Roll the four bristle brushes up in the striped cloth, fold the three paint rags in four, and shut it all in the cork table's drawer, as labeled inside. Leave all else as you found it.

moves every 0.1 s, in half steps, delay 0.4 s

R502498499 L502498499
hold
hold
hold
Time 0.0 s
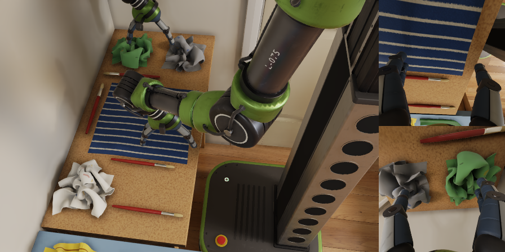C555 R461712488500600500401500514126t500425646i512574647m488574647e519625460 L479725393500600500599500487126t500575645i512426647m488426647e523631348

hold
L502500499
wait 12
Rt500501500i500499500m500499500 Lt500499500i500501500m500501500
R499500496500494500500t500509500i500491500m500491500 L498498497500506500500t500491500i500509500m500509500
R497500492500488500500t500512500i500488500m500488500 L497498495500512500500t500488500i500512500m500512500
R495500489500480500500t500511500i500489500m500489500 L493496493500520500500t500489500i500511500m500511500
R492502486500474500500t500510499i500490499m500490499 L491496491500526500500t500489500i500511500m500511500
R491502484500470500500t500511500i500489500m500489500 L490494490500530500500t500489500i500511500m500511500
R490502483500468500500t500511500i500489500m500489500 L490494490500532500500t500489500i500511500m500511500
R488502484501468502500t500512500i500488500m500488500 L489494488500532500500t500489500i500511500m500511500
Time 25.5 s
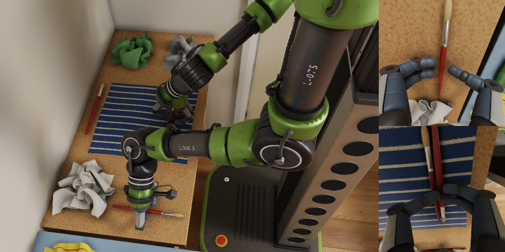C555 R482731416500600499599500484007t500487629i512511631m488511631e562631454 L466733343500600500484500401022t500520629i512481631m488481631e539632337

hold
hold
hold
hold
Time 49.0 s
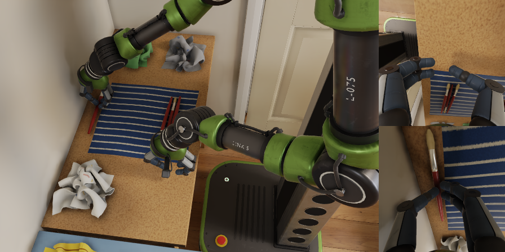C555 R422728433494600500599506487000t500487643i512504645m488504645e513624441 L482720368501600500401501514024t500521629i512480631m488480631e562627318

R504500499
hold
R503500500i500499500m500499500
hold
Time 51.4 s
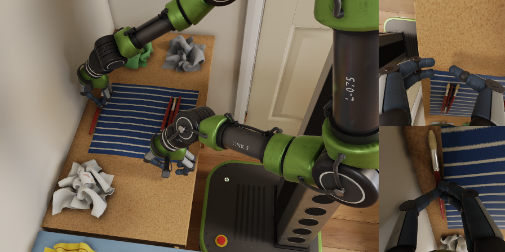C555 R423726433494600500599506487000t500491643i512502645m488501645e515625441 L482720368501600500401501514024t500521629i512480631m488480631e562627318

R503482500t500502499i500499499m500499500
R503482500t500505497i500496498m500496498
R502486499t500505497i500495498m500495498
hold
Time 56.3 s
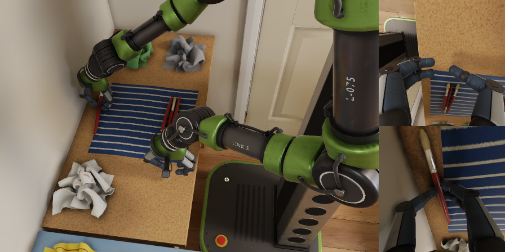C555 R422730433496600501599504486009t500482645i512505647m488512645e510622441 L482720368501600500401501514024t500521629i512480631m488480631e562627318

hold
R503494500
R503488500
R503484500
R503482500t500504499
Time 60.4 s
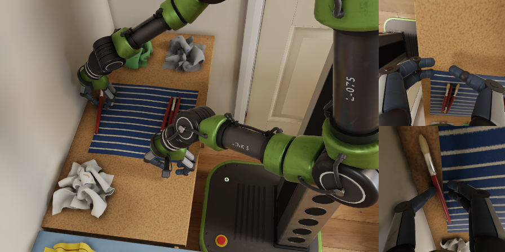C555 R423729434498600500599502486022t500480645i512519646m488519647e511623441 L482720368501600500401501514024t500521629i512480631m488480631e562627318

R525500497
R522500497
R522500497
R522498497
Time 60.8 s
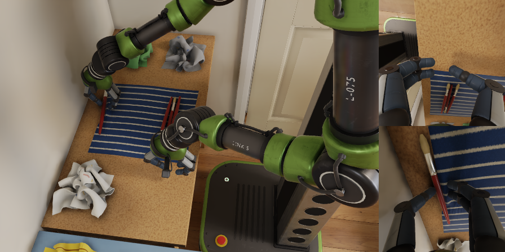C555 R427729434500600500599500486022t500480646i512519646m488519647e514624442 L482720368501600500401501514024t500521629i512480631m488480631e562627318

R520500498
R517500500
R510498500
Rt500501500
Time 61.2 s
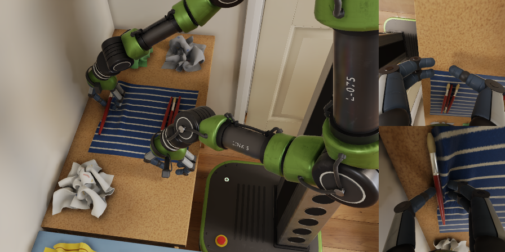C555 R430729433500600500599500486022t500480646i512519646m488519647e519626442 L482720368501600500401501514024t500521629i512480631m488480631e562627318

hold
hold
hold
hold
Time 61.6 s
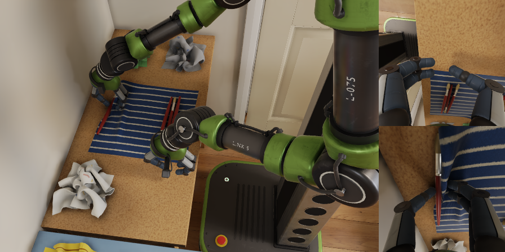C555 R432729433500600500599500486022t500480646i512519646m488519647e522627442 L483720368501600500401501514024t500521629i512480631m488480631e562627318

hold
R502492499
R500484497
R499474491500502500500
R495470482500506500500
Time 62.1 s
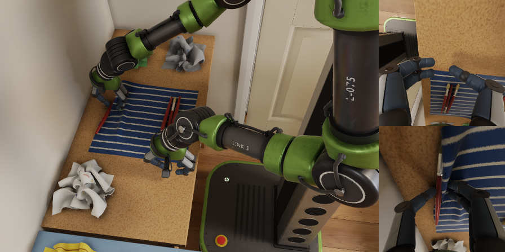C555 R432729433500600500599500486022t500480646i512519646m488519647e522627442 L482720368501600500401501514024t500521629i512480631m488480631e562627318

R492474469500510500500
R491480460500514500500
R490486455500516500500
R491488453500516500500
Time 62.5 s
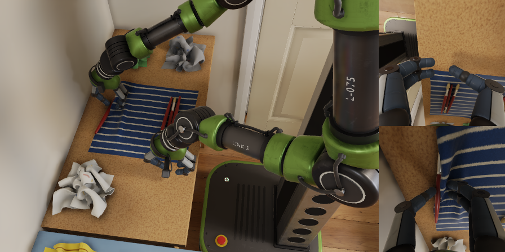C555 R432728432500600500599500486022t500480646i512519646m488519647e523628442 L482720368501600500401501514024t500521629i512480631m488480631e562627318

R494492460500514500500
R496492466500510500500
R498494480
hold
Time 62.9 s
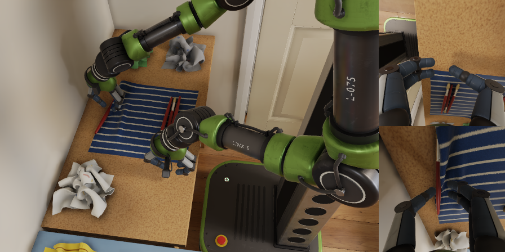C555 R431724426500600500598500478022t500480646i512519646m488519647e521627439 L482720368501600500401501514024t500521629i512480631m488480631e562627318

hold
hold
Rt500499500i500501500
Rt500492503i500508503m500508503
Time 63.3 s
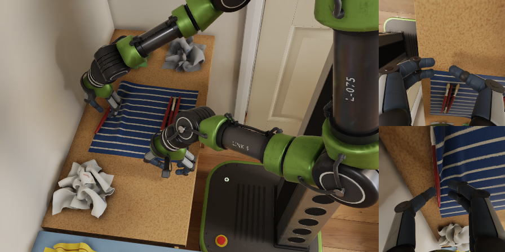C555 R430723421500600500596500473022t500480646i512519646m488519647e520626438 L482720368501600500401501514024t500521629i512480631m488480631e562627318

Rt500474505i500525505m500526505
Rt500457503i500541503m500541503
Rt500456498i500542498m500542498
Rt500469495i500533495m500533495
Rt500483495
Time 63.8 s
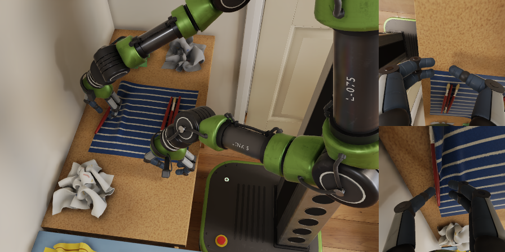C555 R430723421500600500596500473030t500476647i512523648m488523648e520626437 L482720368501600500401501514024t500521629i512480631m488480631e562627318

hold
Ri500504499
Rt500504500i500497500m500497500
R500500500t500512500i500488500m500489500
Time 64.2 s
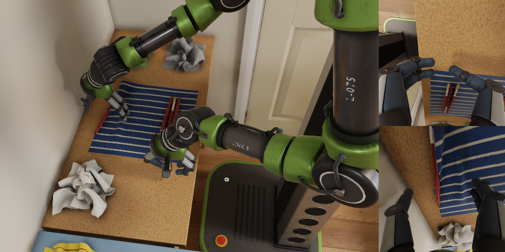C555 R430723421500600500596500473122t500430647i512568648m488569648e520626437 L482720368501600500401501514024t500521629i512480631m488480631e562627318

Rt500512500
R499502498t500511499i500490499m500490499
R499502498500502500500t500511499i500490499m500490499
R498502497t500512500i500489500m500490500
R498502497t500513500i500488500m500489500
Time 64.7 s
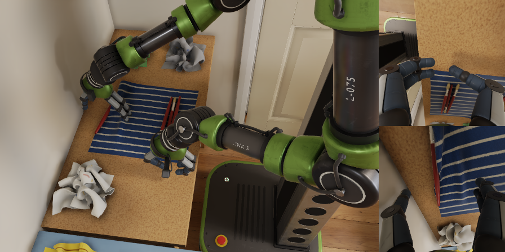C555 R430723421500600500596500473122t500430646i512568647m488569647e519626437 L482720368501600500401501514024t500521629i512480631m488480631e562627318

R498502497t500513496i500488497m500488499
R499502498500502500500t500512492i500488494m500489496
R499502498t500514485i500487487m500488490
R499502498t500512488i500487487m500487485
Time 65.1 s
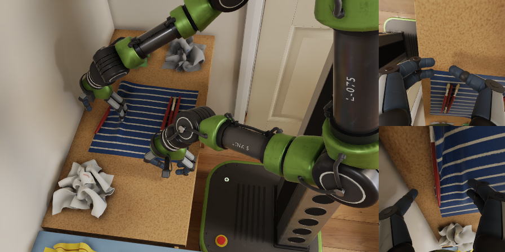C555 R429724420500600500596500472093t500445645i512554646m488555647e518626437 L482720368501600500401501514024t500521629i512480631m488480631e562627318

R498502497t500511492i500489490m500488488
R498502497t500510497i500490495m500489493
R498502497500502500500t500509499i500491499m500490498
R498502497i500495499m500494499
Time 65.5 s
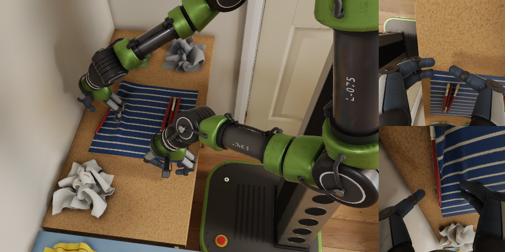C555 R429724420500600500596500472061t500461638i512538640m488541643e517625437 L482720368501600500401501514024t500521629i512480631m488480631e562627318

R499502498t500505500i500495500m500494500
R499502498t500501500i500499500m500499500
R499504498501502502500t500503498i500498499m500498499
R498504497t500501500i500497500m500497500
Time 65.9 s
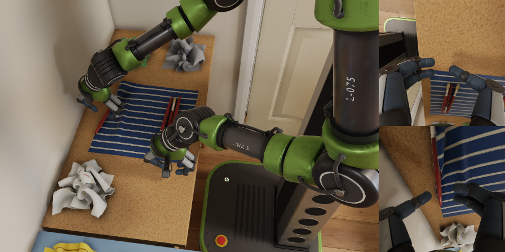C555 R428725419500600500596500471034t500475630i512525631m488526631e516624436 L482720368501600500401501514024t500521629i512480631m488480631e562627318

Rt500502499i500499499m500498499
R497500500t500504499i500498499m500497499
R500502500t500499500i500500501m500500501
R500506500t500501500i500499500m500499500
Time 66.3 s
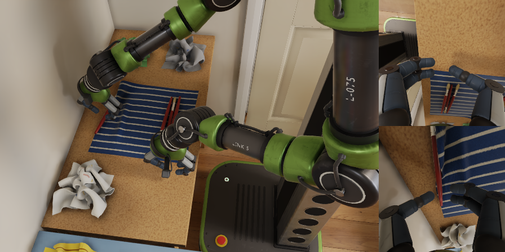C555 R427725419500600500595500470026t500479629i512522631m488522631e514624435 L482720368501600500401501514024t500521629i512480631m488480631e562627318

R500510500t500498501i500499501
R500514500m500499500
R500516500
R499518498
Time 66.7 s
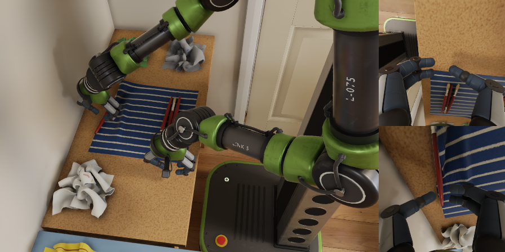C555 R427726418500600501595500470021t500482628i512520630m488520630e513623435 L482720368501600500401501514024t500521629i512480631m488480631e562627318

R499518498
R499518498
R500514500
R502512499
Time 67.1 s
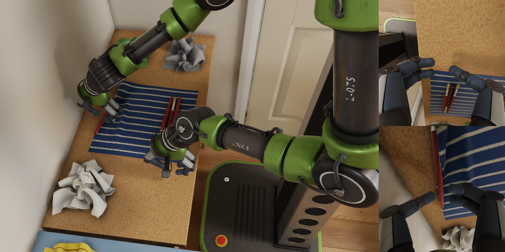C555 R426728418500600501595500470022t500480629i512519631m488519630e510622434 L482720368501600500401501514024t500521629i512480631m488480631e562627318

R503506500
hold
hold
hold
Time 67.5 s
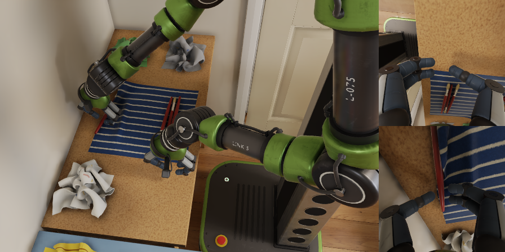C555 R426731418500600501595500470022t500480629i512519631m488519631e505619432 L482720368501600500401501514024t500521629i512480631m488480631e562627318

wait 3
R502500503
hold
R501498502
hold
hold
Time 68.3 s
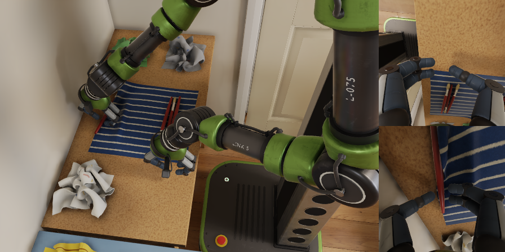C555 R426732418500600501595500470022t500480629i512519631m488519631e503617432 L482720368501600500401501514024t500521629i512480631m488480631e562627318

R503498500t500505500i500495500m500495500
hold
Rt500505500i500495500m500495500
Rt500505500i500495500m500495500
Rt500505500i500495500m500495500
Rt500505500i500495500m500495500
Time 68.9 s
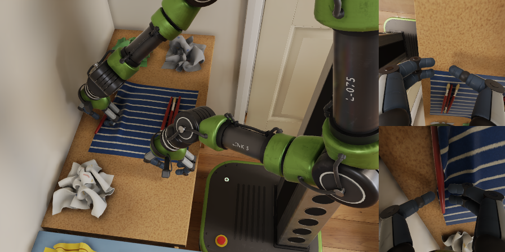C555 R426732418500600501595500470021t500480629i512518631m488518631e503617432 L482720368501600500401501514024t500521629i512480631m488480631e562627318

Rt500505500i500495500m500495500
Rt500505500i500495500m500495500
Rt500500499i500499499m500499499
Rt500502498i500497498m500498498
